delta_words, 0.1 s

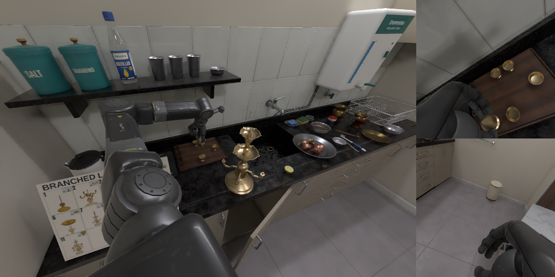R 487 444 -642, -9 94 32, 96 0 29, 19, tips 15 30 124, 23 64 125, 7 64 125, -10 40 66, -22 39 59. L -39 475 597, 9 98 -19, 49 -21 -85, 20, tips 15 -29 124, 24 -64 125, 6 -64 126, -10 -43 56, -22 -42 51. Base. Head 57 38. Camera 666, 0 62 79, 100 0 0

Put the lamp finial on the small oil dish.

R right 0t500500500i500499500m500500499r500500500l500499499 L right 22 up 44 near 10 cw 11 tipright 1 close 15t501487497i499506498m500507498r500500500l500500500 B500500500
